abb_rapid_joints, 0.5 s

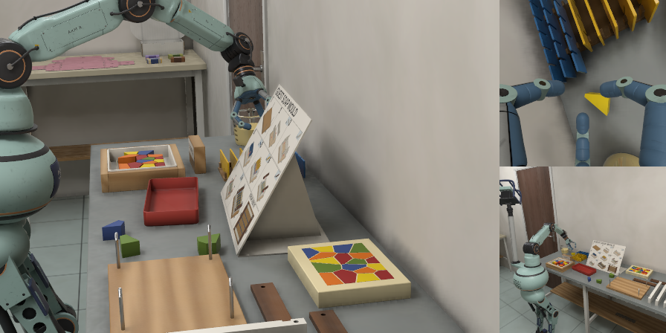R joints -16 59 58 -40 67 -86, 657 38 90, 11 -57 -82, -47 69 -55, 48, tips 0 -33 137, 27 16 134, -27 16 134. Torso joints 308. Base. Camera 124 -2162 586, 21 94 -26, 97 -23 -3
MoveAbsJ [-15.7,58.9,57.7,-40.3,67.3,-85.6], vmax, fine, tool0;
g_MoveTo 48.2;
Set_thumb [0.0,-33.2,136.7];
Set_index [27.4,15.8,134.3];
Set_middle [-27.3,15.6,134.4];
Set_torso [307.9];
Set_base [0.0,0.0,0.0];

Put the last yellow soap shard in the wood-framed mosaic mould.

MoveAbsJ [-11.3,57.3,57.8,-23.6,62.0,-75.9], vmax, fine, tool0;
g_MoveTo 34.6;
Set_thumb [0.0,-32.5,135.9];
Set_index [18.2,10.8,130.7];
Set_middle [-18.2,10.6,130.8];
Set_base [0.0,0.1,0.0];
